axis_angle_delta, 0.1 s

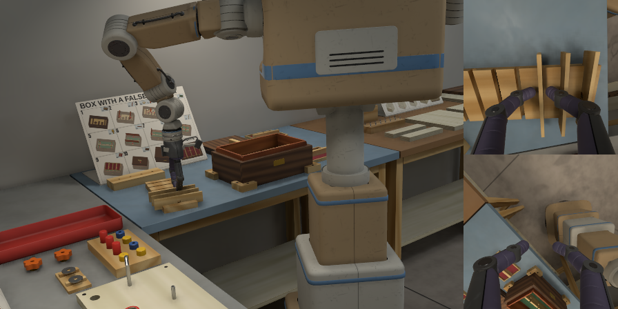R 291 -236 1073, 0 0 -100, -99 16 0, 34, tips 0 -25 146, 0 25 147. L 166 470 860, -1 0 -100, -95 -31 0, 14, tips 0 15 145, 0 -15 146. Base. Camera -1376 326 1381, 96 -2 -27, -4 -100 -7

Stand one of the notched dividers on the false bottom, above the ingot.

right gripper: 3.4; thumb: 0.0 -0.1 0.1; index: 0.0 0.1 0.0
left position: 0.0 0.1 -0.1; rotation: -0.19 -0.98 -0.06 0.1; gripper: 1.2; thumb: 0.0 -0.2 0.0; index: 0.0 0.2 0.0
base: 0.0 0.0 0.0
